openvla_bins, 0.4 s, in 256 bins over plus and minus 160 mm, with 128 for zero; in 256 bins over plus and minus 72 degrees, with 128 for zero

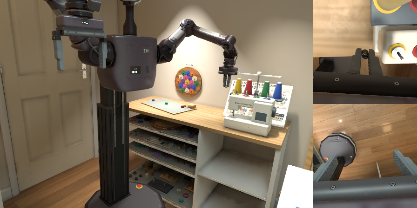R -200 -107 585, -3 97 25, -71 16 -69, 110. L 466 -126 1427, -3 96 26, 73 20 -66, 13. Base. Camera 1251, 3 -97 -25

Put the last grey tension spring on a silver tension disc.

128 128 128 128 128 128 255 165 121 86 128 128 128 24 128 128 128
